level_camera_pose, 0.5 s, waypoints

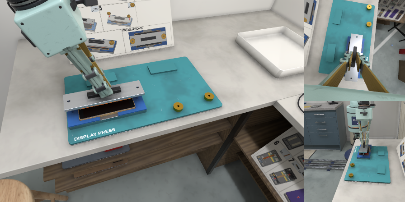R -112 360 371, 29 95 10, 33 0 -94, 15. Base. Camera 461, 3 74 67, 100 -5 0
R472590343529595510533500406015 B500500500

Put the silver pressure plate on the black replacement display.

R472591343529595510533500406000
